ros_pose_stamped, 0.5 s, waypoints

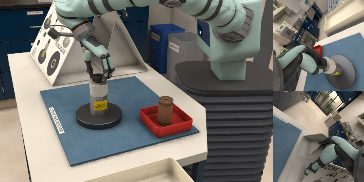R 468 31 1114, 0 0 -100, 100 0 0, 81, tips 13 -10 103, 18 89 104, 3 90 105. L 507 360 1006, 0 0 -100, 85 -52 0, 27, tips 14 -19 104, 17 -59 105, 3 -58 105. Base. Camera 456 1151 1341, -7 -90 -43, -100 6 3
right_pose: {position: {x: 0.4684, y: 0.0310, z: 1.1135}, orientation: {x: -0.707, y: -0.707, z: 0.002, w: 0.000}}
right_gripper: {position: 0.0806}
right_thumb: {thumb_x: 0.0126, thumb_y: -0.0103, thumb_z: 0.1033}
right_index: {index_x: 0.0178, index_y: 0.0890, index_z: 0.1043}
right_middle: {middle_x: 0.0034, middle_y: 0.0896, middle_z: 0.1053}
left_pose: {position: {x: 0.5067, y: 0.3605, z: 1.0062}, orientation: {x: 0.872, y: 0.489, z: -0.002, w: 0.001}}
left_gripper: {position: 0.0266}
left_thumb: {thumb_x: 0.0143, thumb_y: -0.0191, thumb_z: 0.1042}
left_index: {index_x: 0.0173, index_y: -0.0587, index_z: 0.1054}
left_middle: {middle_x: 0.0035, middle_y: -0.0578, middle_z: 0.1052}
base: {forward: 0.0000, left: 0.0000, turn_left: 0.000}

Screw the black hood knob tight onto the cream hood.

right_pose: {position: {x: 0.4685, y: 0.0310, z: 1.1138}, orientation: {x: -0.707, y: -0.707, z: -0.001, w: -0.002}}
left_pose: {position: {x: 0.5075, y: 0.3602, z: 1.0062}, orientation: {x: 0.999, y: -0.033, z: -0.001, w: 0.000}}
left_gripper: {position: 0.0122}
left_thumb: {thumb_x: 0.0119, thumb_y: -0.0371, thumb_z: 0.0992}
left_index: {index_x: 0.0167, index_y: -0.0447, index_z: 0.1014}
left_middle: {middle_x: 0.0041, middle_y: -0.0509, middle_z: 0.1033}
base: {forward: 0.0001, left: -0.0001, turn_left: 0.000}
